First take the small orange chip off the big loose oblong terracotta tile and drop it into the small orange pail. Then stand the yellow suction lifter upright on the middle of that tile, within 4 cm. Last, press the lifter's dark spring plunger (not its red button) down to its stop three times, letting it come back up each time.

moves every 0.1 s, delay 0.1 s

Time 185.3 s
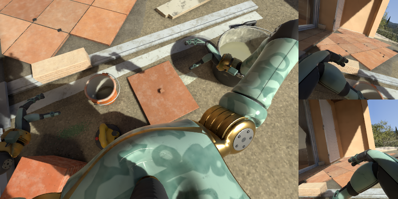C569 R543608338407538497481459589081t513490603i518589604m503590605e577554304 L415613286554549568578502437081t513510603i518411604m503411605e412543228

hold
R500502500 L500503499
R500509500e500510500 L500510499e499510501
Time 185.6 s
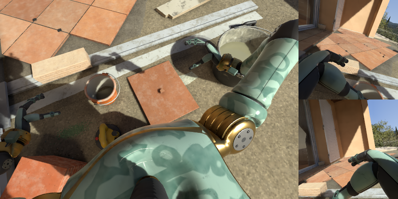C569 R543608338407538497480459589081t513490603i518589604m503590605e577554304 L415613286554549568578502437081t513510603i518411604m503411605e412543228

R500517499e500518500 L500518500e500518501
R500522499e500522500 L500522500e500522500
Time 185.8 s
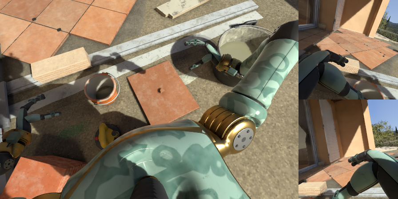C569 R543610338407538497480459589081t513490603i518589604m503590605e578555304 L414615285554549568578502437081t513510603i518411604m503411605e412544228

R500521500e500522500 L500521500e500521500
R500516500e499517500 L500516500e501517500
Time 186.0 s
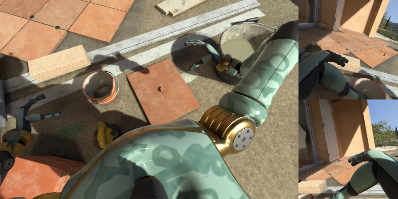C569 R541605336407537498482459589081t513490603i518589604m503590605e576550302 L412610285555549568577502436081t513510603i518411604m503411605e409539228

R500508499e498509500 L500508499e502509500
L500502499
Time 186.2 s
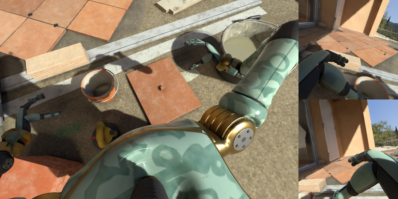C569 R540607336407538500483459590081t513490603i518589604m503590605e574553302 L410612288556549567576502435081t513510603i518411604m503411605e406542230

hold
hold
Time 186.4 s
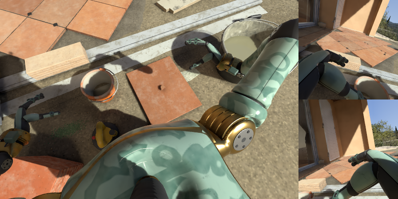C569 R540606336407537500483459589081t513490603i518589604m503590605e573552302 L410611288556549567576502435081t513510603i518411604m503411605e407541230

hold
R499506500500500498500t500502501i500498501m500498500
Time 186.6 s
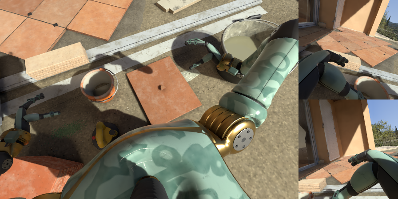C569 R540606336407537500483459590081t513490603i518589604m503590605e573552302 L410611288556549567576502435081t513510603i518411604m503411605e407541230

R497514500499499496500t500510501i500490501m500489500
R495527500498498493500t500511501i500489501m500488500
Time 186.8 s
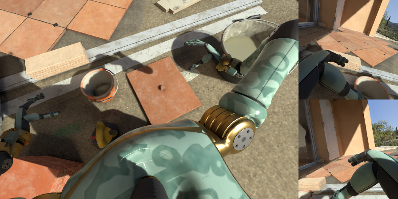C569 R540608336408539499482459590081t513491604i518588605m503589605e574553302 L410611288556549567576502435081t513510603i518411604m503411605e407541230

R493537500498498490500t500513500i500488500m500488500
R492543500498497488500t500511500i500490500m500489500
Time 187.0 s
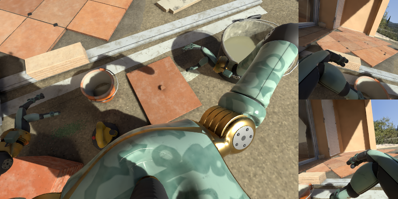C569 R538615337410544497478462590067t513499605i518579606m503579605e574556303 L410611288556549567576502435081t513510603i518411604m503411605e407541230

R492545500497497487500t500504500i500498500m500498500
R492545501497497487500t500514500i500491500m500494500
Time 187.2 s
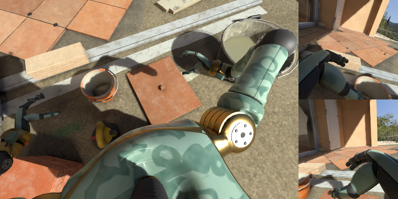C569 R537622336414550495474465590058t513504604i518574605m503575605e573561304 L410611288556549567576502435081t513510603i518411604m503411605e407541230

R492545501497497487500t500503500i500499500m500499500
R492546501497498487500t501512499i500493500m500495500
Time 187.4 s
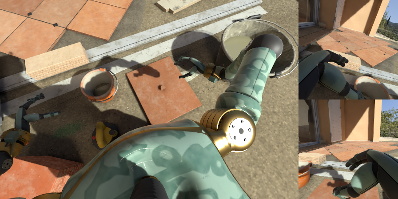C569 R535635337420560491468471590048t513511605i518570606m503572605e571566307 L410611288556549567576502435081t513510603i518411604m503411605e407541230

R492546500497498487500t500497500i500501500m500498500
R492544500498497488500
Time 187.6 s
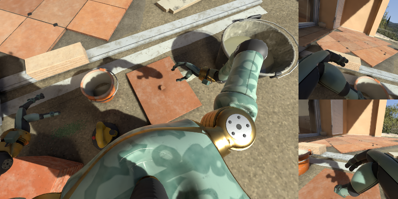C569 R533645337426567488464476590042t513514604i518568606m503570605e568572309 L410611288556549567576502435081t513510603i518411604m503411605e407541230

R492540500498497489500i500502500
R494530500498498491500
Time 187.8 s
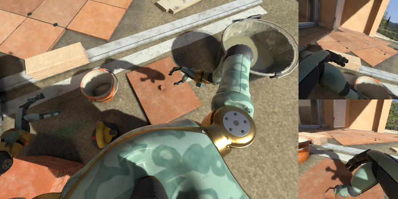C569 R532655337433572485459481589046t513511605i518569606m503570605e564578310 L410611288556549567576502435081t513510603i518411604m503411605e407541230

R496519500499499494500
R498509500500500497500
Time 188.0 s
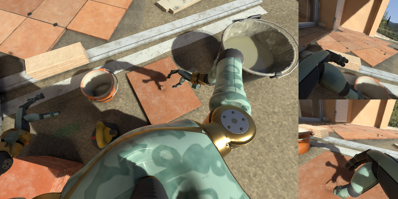C569 R531661337437576483457485589047t513510605i518570606m503570605e560582311 L410611287556549567576502435081t513510603i518411604m503411605e407541230

R500503500
hold
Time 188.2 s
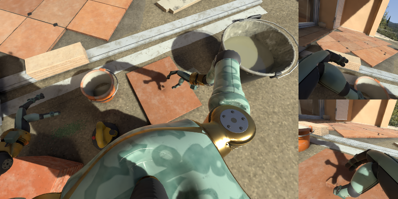C570 R531663337438577482457486589048t513509605i518570606m503570605e560584311 L411612287555549567576502436081t513510603i518411604m503411605e408541229

hold
R495505500500499500500t500504500i500497500m500496500
R490512500t500505500i500496500m500495500
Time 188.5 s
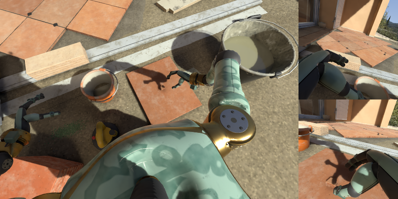C570 R531663337438577482457486589048t513509605i518570606m503570605e560584311 L411612287555549567576502436081t513510603i518411604m503411605e408541229

R485518500500499499500t500505500i500496500m500495500
R482521500500498499500t500505500i500495500m500495500
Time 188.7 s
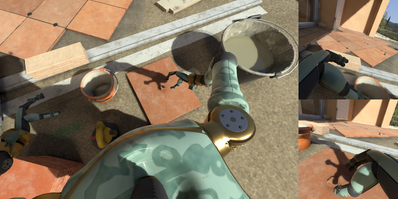C570 R529665337439577482456486589045t513511605i518568606m504568605e558587311 L411612287555549567576502436081t513510603i518411604m503411605e408541229

R485520499t500504500i500495500m500495500
R489515498t500504500i500494500m500495500
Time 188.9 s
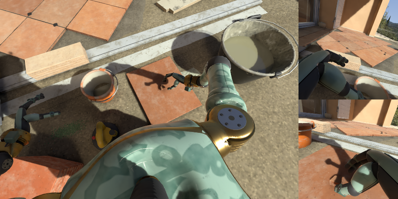C570 R525670337440577481454486588038t513514605i518565606m504564605e555592310 L411612287555549567576502436081t513510603i518411604m503411605e408541229

R493510498500500500500t500505500i500494500m500495500
R496507499t500505500i500494500m500495500
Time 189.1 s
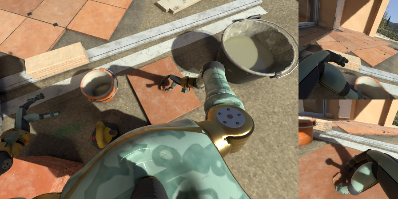C570 R523673337440577480454486588033t513516605i518563606m504562605e553595309 L411612287555549567576502436081t513510603i518411604m503411605e408541229

Rt500505500i500493500m500495500
R500501500t500505500i500493500m500494500
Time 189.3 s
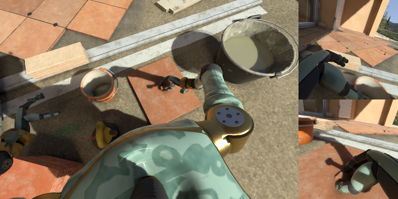C570 R522675337439577480454486588026t513520605i518558606m504558605e552597308 L411612287555549567576502436081t513510603i518411604m503411605e408541229

Rt500505500i500493500m500494500
Rt500505500i500493500m500494500
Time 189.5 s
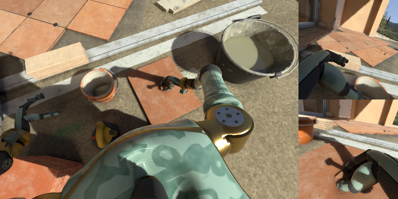C570 R521676337440577480454486588020t513522605i518554606m504555606e552598308 L411612287555549567576502436081t513510603i518411604m503411605e408541229

Rt500505499i500496499m500499499
R500501500t500511496i500493497m500498498
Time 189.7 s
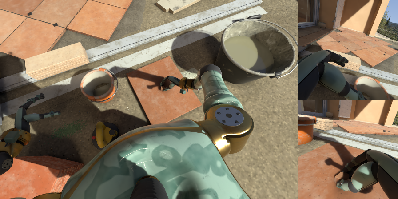C570 R521676337440577480454486588018t513522605i518552606m504553606e552598308 L411612287555549567576502436081t513510603i518411604m503411605e408541229

Rt501518494i499490495m500496497
Rt501518494i499489496m500495498
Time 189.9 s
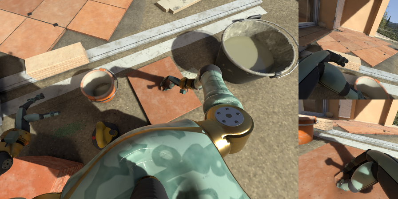C570 R522676337440577480454486588017t513523605i518551606m504553605e552598308 L411612287555549567576502436081t513510603i518411604m503411605e408541230

Ri499488496m500494498
hold
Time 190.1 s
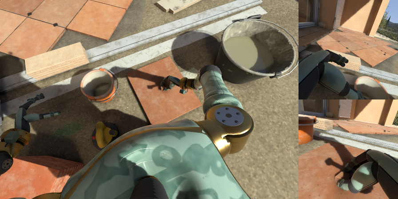C570 R521676337440577480454486588016t513524604i518551605m504553605e552598308 L411612287555549567576502436081t513510603i518411604m503411605e408541230

R500499499
R500495499
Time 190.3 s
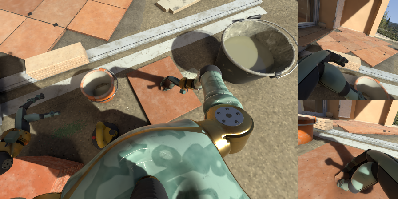C570 R521676337440577480454486588015t513524604i518551606m503552605e552598308 L411612287555549567576502436081t513510603i518411604m503411605e408541230

R497489498
R488479496500499500500
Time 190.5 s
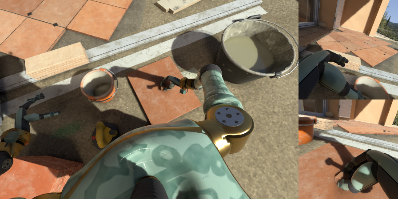C570 R521675337440577480454486588015t513524604i518551606m503552605e552597309 L411612287555549567576502436081t513510603i518411604m503411605e408541229

R478472494e502468513
R467469493500498501500
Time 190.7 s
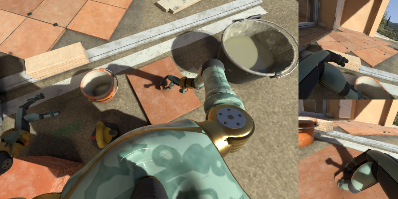C570 R519671336440577480454487588015t513524604i518551606m503552605e552591311 L411612287555549567576502436081t513510603i518411604m503411605e408541229

R457470493500497502500
R452473495500497502500
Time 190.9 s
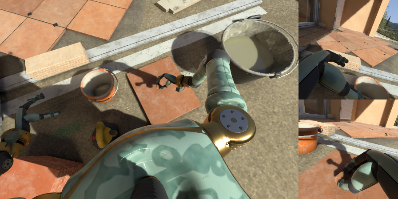C570 R513665334440577480453486587015t513524604i518551606m503552605e552584314 L411612287555549567576502436081t513510603i518411604m503411605e408542229

R450476497500497502500
R449479498500497502500
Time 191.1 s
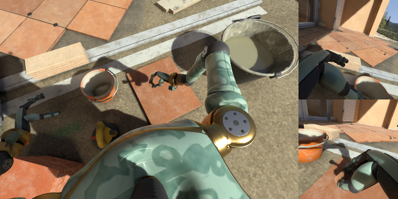C570 R502659333439577478451486586015t513524604i518551606m503552605e549578315 L411612287555549567576502436081t513510603i518411604m503411605e408542229

R448481499500497502500
R448481500500497502500
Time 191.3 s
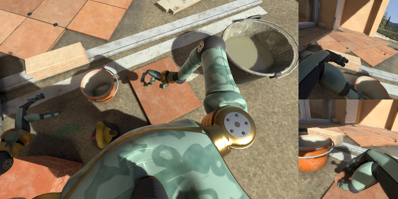C570 R491654333439576477449485585015t513524604i518551606m503552605e544575316 L411612287555549567576502436081t513510603i518411604m503411605e408542229

R448481501
R448484501500498501500
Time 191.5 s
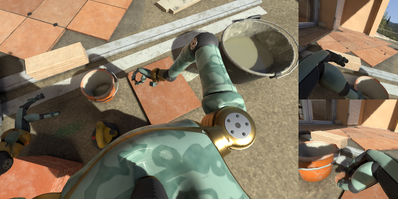C570 R480650333439575475448485584015t513524604i518551606m503552605e538573317 L411612287556549567576502436081t513510603i518411604m503411605e408542229

R448487500500497502500
R448494498500497502500
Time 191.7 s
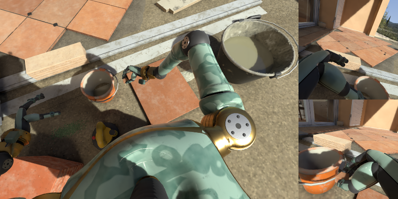C570 R471647333439575475447485583015t513524604i518551606m503552605e531571316 L411612287556549567576502436081t513510603i518411604m503411605e408542229

R448501498500498502500
R452508498501498502500
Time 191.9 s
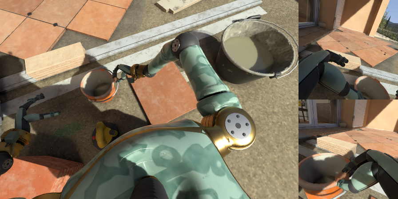C570 R460645333439574473445484582015t513524604i518551606m503552605e524573314 L411612287556549567576502436081t513510603i518411604m503411605e408542229

R459513498
R472514498500499501500
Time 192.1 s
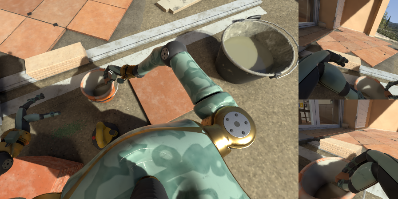C570 R448646332439574472443484581015t513524604i518551606m503552605e517578311 L411612287556549567576502436081t513510603i518411604m503411605e408541229

R484511499500499501500
R494506500
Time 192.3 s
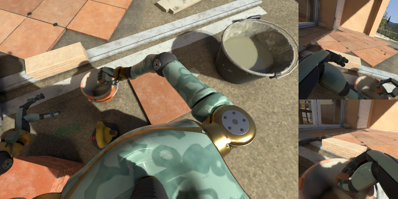C570 R439649332439573471442483580015t513524604i518551606m503552605e513584307 L412612287556549567576502436081t513510603i518411604m503411605e408541229

hold
hold
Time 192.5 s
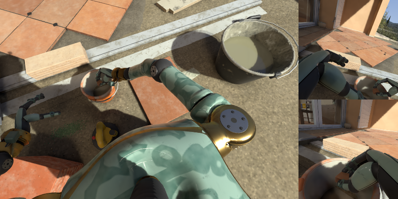C570 R437651332438573471442483580015t513524604i518551606m503552605e511587305 L412612287556549567576502436081t513510603i518411604m503411605e408541229

hold
hold
hold
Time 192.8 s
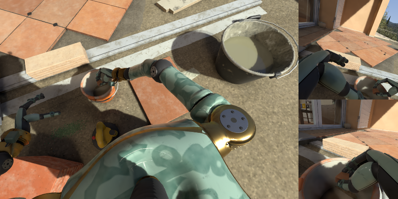C570 R437651332438573471442483580015t513524604i518551606m503552605e511587305 L412612287556549567576502436081t513510603i518411604m503411605e408541229

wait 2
R501500499t501509498i500494498m500497499
Rt500499500i500499500m500499500
R501500499t500498500i500502500m500502500
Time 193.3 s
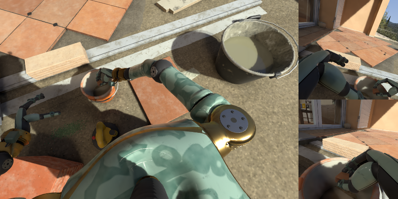C570 R437651332438573471442483580016t513523605i518551606m503552605e511587305 L412612287556549567576502436081t513510603i518411604m503411605e408541229

R501500498t500498500i500503500m500503500
R502497496500497500500t500497500i500504500m500504500
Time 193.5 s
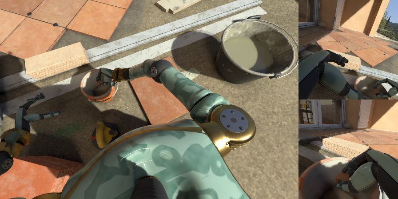C570 R437651332438573471442483580019t513521605i518552606m503553605e511588305 L412612287556549567576502436081t513510603i518411604m503411605e408541229

R502492493501494501500t500493500i500510500m500508500
R503486488502490502500t500486500i500517500m500514500
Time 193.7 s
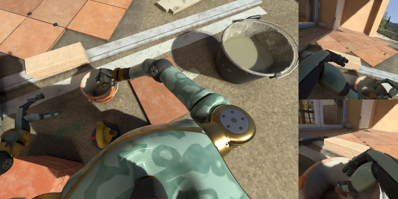C570 R438651331439573470441483579021t513521605i518554606m503555605e511587306 L412612287556549567576502436081t513510603i518411604m503411605e408541229

R504481483502487502500i500515500m500514500
R504483478502484502500m500510500
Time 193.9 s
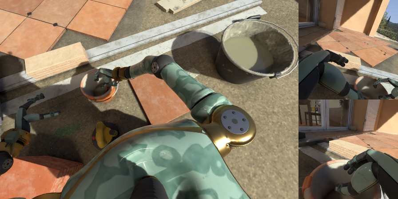C570 R438647328441573466434480572040t513512605i518565606m503564605e512584307 L412612287556549567576502436081t513510603i518411604m503411605e408541229

R505489474503483502500
R506495470503483502500
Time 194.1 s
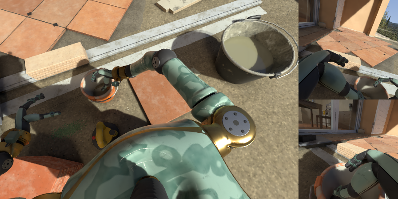C570 R439644324443573462428479566049t513508605i518570606m503570605e513580308 L412612287556549567576502436081t513510603i518411604m503411605e408541229

R506498469503483502500
R506499468502482502500
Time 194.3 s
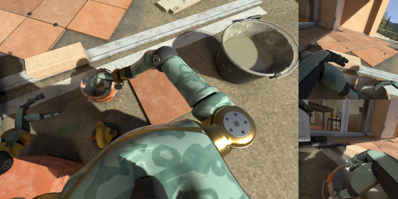C570 R440643316449573455419476553052t513507605i518571606m503571605e513578309 L412612287556549567576502436081t513510603i518411604m503411605e408541229

R506499468502482502500
R506499468503482502500
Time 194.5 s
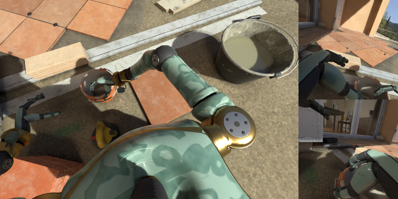C570 R442643309454573450413473541052t513507605i518571606m503571605e512577309 L412612287556549567576502436081t513510603i518411604m503411605e408541229

R506499469503483502500e496500498
R506500469502483502500e496501497
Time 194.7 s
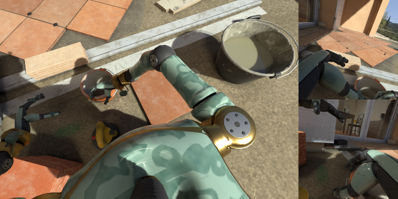C570 R443643302460574446409471529052t513507605i518571606m503571605e511576308 L412612287556549567576502436081t513510603i518411604m503411605e408541230

R505501469502483502500
R505504469503483502500
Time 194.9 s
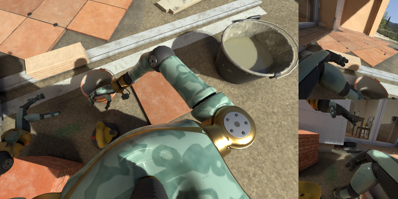C570 R444644296466575443406470516052t513507605i518571606m503571605e510576308 L412612287556549567576502436081t513510603i518411604m503411605e408542230

R505507470503483502500
R505509471502483502500
